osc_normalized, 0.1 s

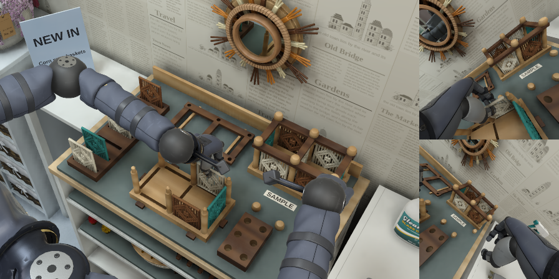R 568 -397 1017, 1 0 -100, 96 26 1, 9, tips 15 30 124, 15 64 125, 6 44 74, -10 40 66, -21 39 59. L 543 -119 929, 3 -2 -100, -98 -19 -3, 3, tips 15 -37 125, 24 -54 126, 6 -55 125, -10 -43 56, -22 -42 51. Base. Camera -23 -618 1931, 48 43 -76, 68 -74 1

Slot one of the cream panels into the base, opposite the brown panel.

[0.000, 0.000, 0.000, 0.000, 0.000, 0.000, 0.81, 0.000, 0.000, 0.000, 0.000, 0.000, 0.000, 0.000, 0.000, 0.000, 0.000, 0.000, 0.000, 0.000, 0.000, 0.000, 0.000, 0.000, -0.021, 0.000, 0.000, 0.000, 1.00, 0.000, 0.000, 0.000, 0.000, 0.000, 0.000, 0.000, 0.000, 0.000, 0.000, 0.000, 0.000, 0.000, 0.000, 0.000, 0.000, 0.000, 0.000]
